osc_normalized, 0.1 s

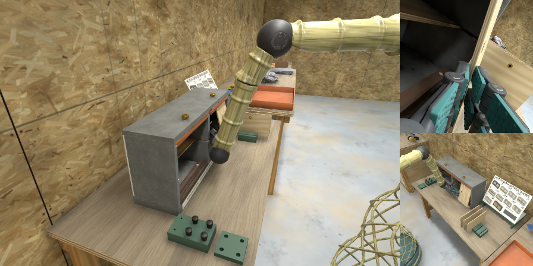R 764 -408 131, 1 -100 -9, -97 -4 25, 7. Base. Camera 700 654 632, 15 -90 -42, -99 -16 -1

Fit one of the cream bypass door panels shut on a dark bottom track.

[0.027, -0.008, 0.002, -0.004, -0.036, 0.050, 1.00, 0.000, 0.000, 0.000]
